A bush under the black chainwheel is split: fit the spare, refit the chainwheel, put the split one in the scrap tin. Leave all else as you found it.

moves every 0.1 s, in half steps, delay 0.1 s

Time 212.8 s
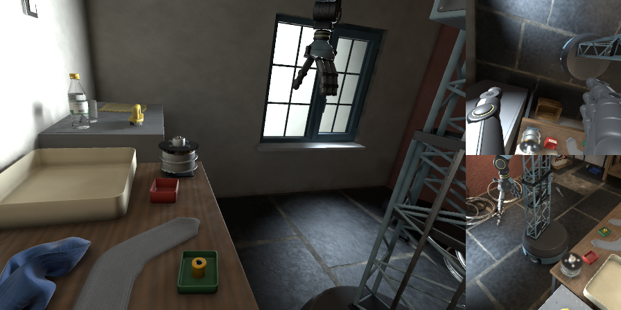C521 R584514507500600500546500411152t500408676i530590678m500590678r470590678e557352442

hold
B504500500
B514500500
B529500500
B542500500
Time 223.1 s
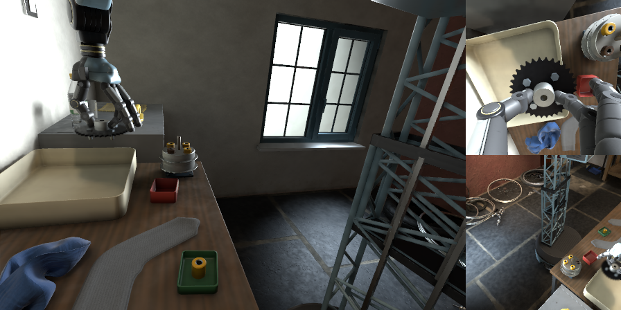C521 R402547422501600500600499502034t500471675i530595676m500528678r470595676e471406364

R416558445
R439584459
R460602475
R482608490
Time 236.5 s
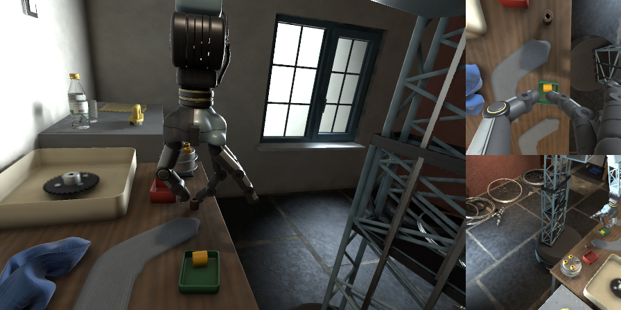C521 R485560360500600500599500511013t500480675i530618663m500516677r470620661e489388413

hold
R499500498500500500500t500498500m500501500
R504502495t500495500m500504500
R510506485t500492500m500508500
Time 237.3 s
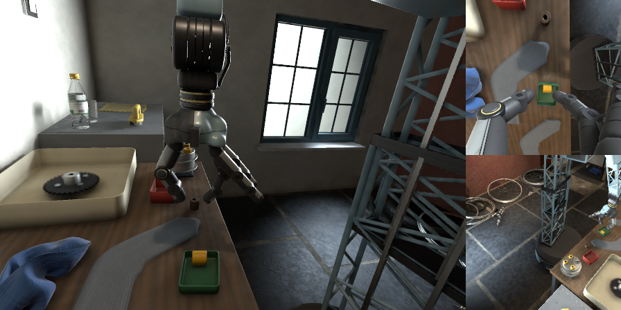C521 R487563357500600499599500510035t500470676i530624657m500528678r470625657e487393413

R519550461
R512544477
R507534491
R503522498
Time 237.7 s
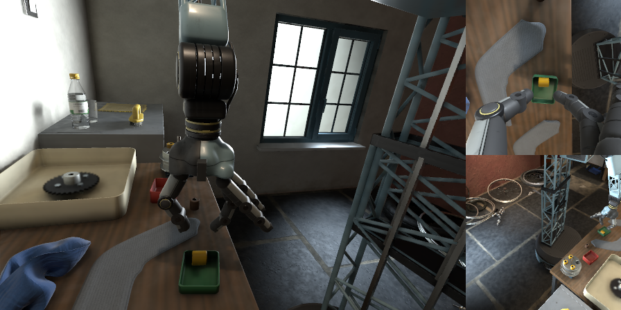C521 R491573349500600500599500510038t500468676i530624657m500529678r470625657e483407410

R500510500
R500504500
hold
hold
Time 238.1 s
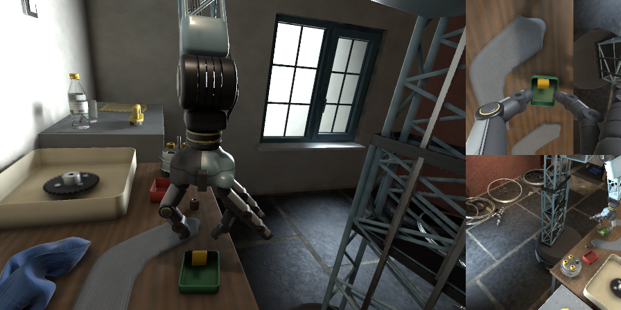C521 R491576348500600500599500510038t500468676i530624657m500530678r470625657e483410410

R502508499
R501520497t500501500m500498500
R499536498t500504499i500496503m500493498r500498502
R498544501t500501500i500501500m500499500r500499500
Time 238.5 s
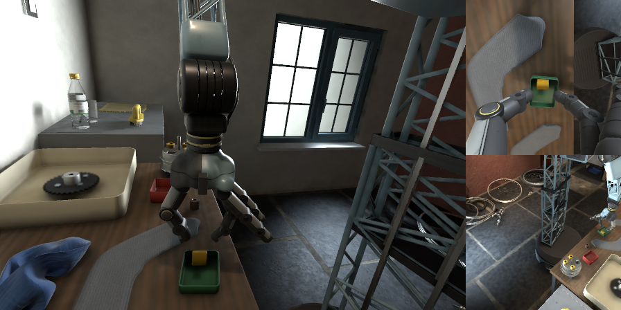C521 R492578348500600500599500510038t500468676i530624657m500529678r470625657e482412410

R500538500t500503499i500499501m500496499r500499501
R500526500t500500501i500502498m500502501r500502498
R500520500i500501499r500504496
R500514500r500503497
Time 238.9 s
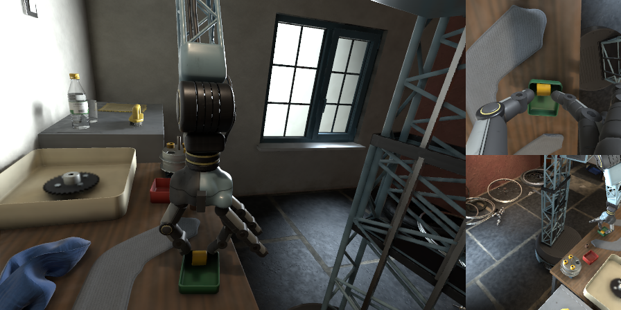C521 R491586348500600500599500510032t500471675i530623658m500525677r470622660e482420410

R500508500r500503497
Rr500504496
Rt500499500
Rt500503500m500497500r500503497
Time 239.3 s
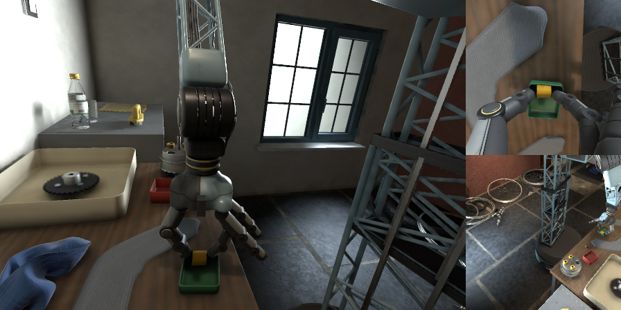C521 R491587348500600500599500510033t500471676i530624657m500527678r470622660e482421410

Rt500504500m500495500
hold
Rt500504500m500495500
Rt500504500
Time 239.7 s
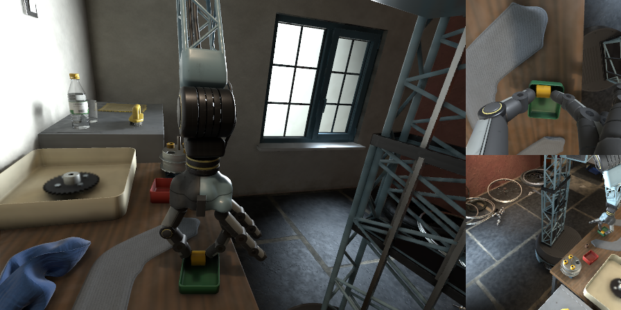C521 R491587348499600500599501510028t500473676i530624657m500523678r470621660e482422410

Rt500504500
Rt500501500i500500501m500497499r500503497
Rt500504499i500496504m500492497r500500499
Ri500493506r500498502
Rt500505499i500493506m500493498r500497502
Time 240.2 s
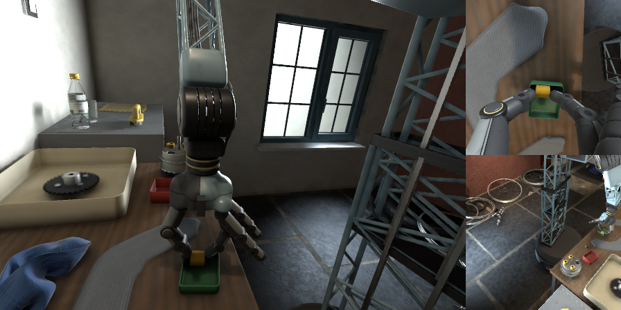C521 R491587348499600500599501510024t500474676i530624658m500521678r470620661e482422410

Ri500492506r500498501
Ri500492506m500495499r500499501
Rr500501499
R503502498i500495503
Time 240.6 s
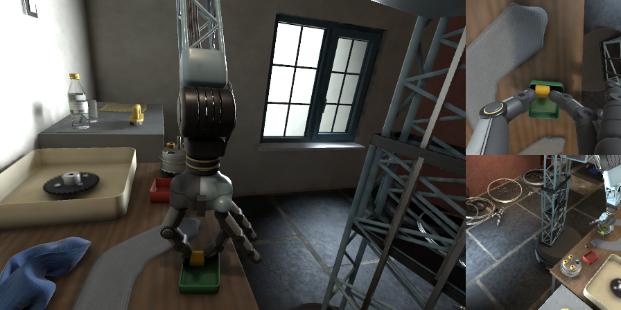C521 R491587348499600500599501510022t500474676i530613666m500520677r470612667e482422410

R504496495
R505494488499490498500t500505498i500497502m500494498
R503494482500476500500i500497502
R505498481500464500500t500504499m500496499
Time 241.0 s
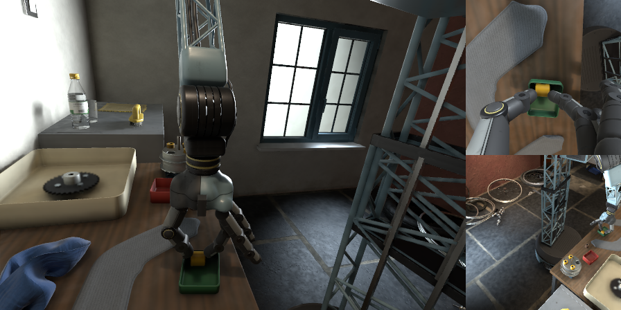C521 R492587347500600500599500513018t500476675i530609669m500517677r470610669e481421409

R505500481500460500500m500497499
R503498482500464500500t500503500i500498501m500497499r500504497e485488458
R504498486500470500500t500498501i500516489m500506502r500517486
R503500489500480500500t500498502i500516489
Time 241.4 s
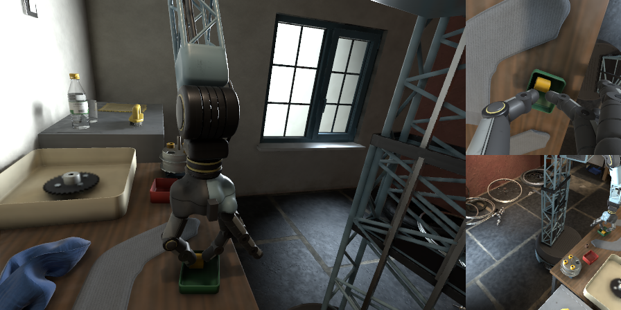C521 R492586343500600500592500539010t500480674i530606671m500513676r470610669e477418399

R501500495i500513490r500513489
Ri500506494r500505496
Rr500502498
R500496500t500498500m500503501
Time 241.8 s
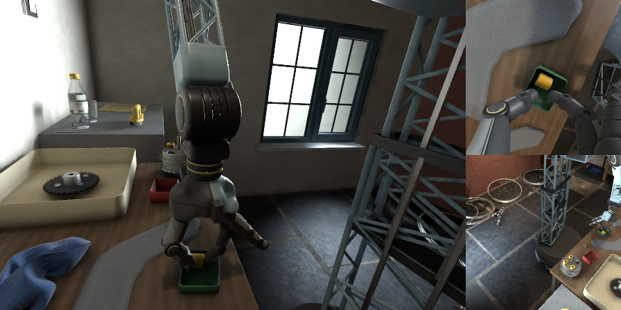C521 R493586342500600500588500547018t500478676i530622659m500519678r470624658e476417396

R500484500t500494500m500506501
R500474500504494502500t500493500m500508500
R500472504511474507500t500494500
R501478509520458514500
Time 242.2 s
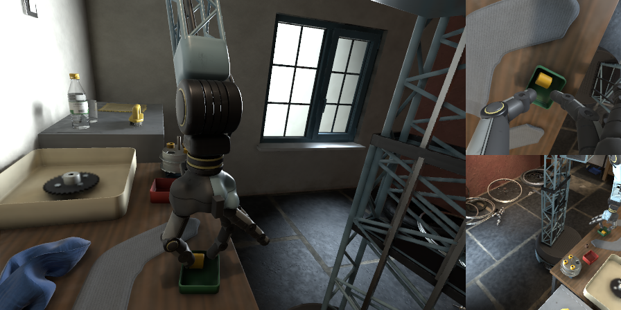C521 R493583342499600501588500548028t500474676i530624657m500524678r470625657e476414395

R501484513522452517500m500501500
R500490516521450520500
R500496519520450523500
R501498518519450524500
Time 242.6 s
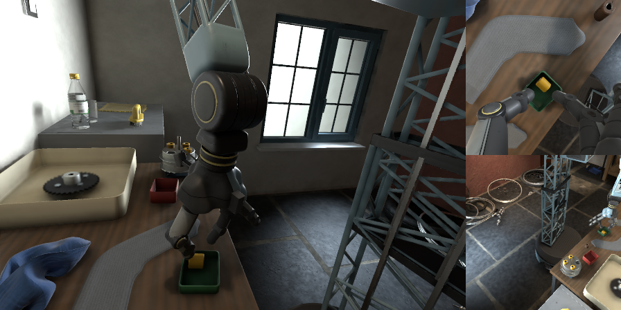C521 R492579345483598513563501578034t500470676i530624657m500528678r470625657e473411381

R502500515515450526500
R501500518512450528500
R502500522510450529500
R501502525507450531500
